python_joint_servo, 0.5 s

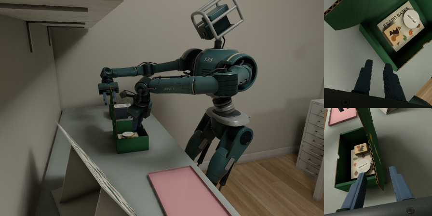R joints 74 37 -72 60 123 -73 -70, 596 -153 179, 4 78 -63, 100 -9 -5, 40. L joints 92 44 -98 87 107 -66 -15, 533 166 153, 6 -38 -92, -81 -56 18, 20. Torso joints 377. Base. Camera 769 1066 532, -35 -89 -30, -93 36 2
right.servo_j([1.296, 0.652, -1.248, 1.048, 2.149, -1.270, -1.229])
right.gripper.move(0.040)
left.servo_j([1.601, 0.772, -1.705, 1.512, 1.866, -1.154, -0.268])
left.gripper.move(0.020)
torso.move(0.377)
base.move(0.000, 0.000, 0.000)

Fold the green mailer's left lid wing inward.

right.servo_j([1.297, 0.652, -1.248, 1.048, 2.149, -1.271, -1.228])
left.servo_j([1.452, 0.817, -1.500, 1.284, 2.063, -1.148, -1.135])
